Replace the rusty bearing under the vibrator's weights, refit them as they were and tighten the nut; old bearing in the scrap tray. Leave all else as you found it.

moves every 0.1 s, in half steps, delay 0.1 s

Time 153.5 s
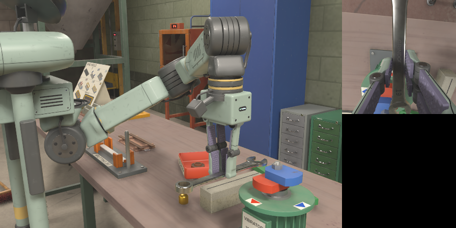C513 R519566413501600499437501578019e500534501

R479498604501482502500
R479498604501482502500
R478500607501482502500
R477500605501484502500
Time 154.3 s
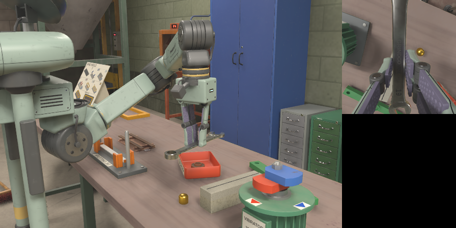C513 R509566460501600499419501559019e481538543

R478498607501482502500e418504575
R479498604501482502500e403492570
R476498604501482502500e406502561
R476498608501482502500e393498555
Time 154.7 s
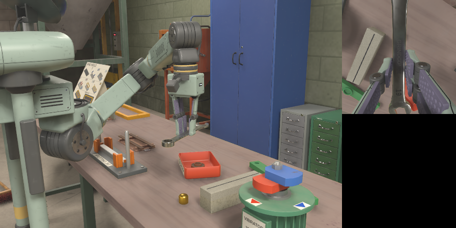C513 R504566483500600499412501547019e461540559

R478498607501482502500e395496545
R478498607503482501500e390492536
R477500605502482499500e400502529
R477500605500482500500e399502520
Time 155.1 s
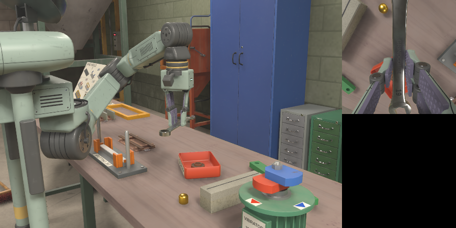C513 R499566506500600500406500535019e438540567

R478498607500482500500e404498511
R479498604503484501500e410490501
R479498604503484501500e417490497
R479498604502482499500e434504499
